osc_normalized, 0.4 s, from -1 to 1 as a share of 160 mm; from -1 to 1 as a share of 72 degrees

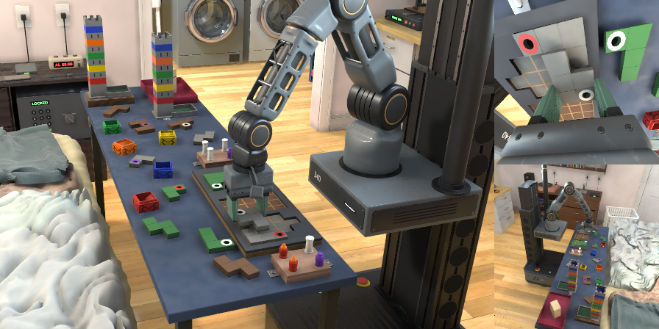R 431 106 51, 0 1 -100, 100 0 0, 55. Base. Camera 856 1206 707, -33 -85 -42, -94 34 3

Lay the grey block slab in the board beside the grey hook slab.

[-0.022, -0.016, -0.004, -0.002, 0.003, 0.003, 0.04, 0.000, 0.000, 0.000]
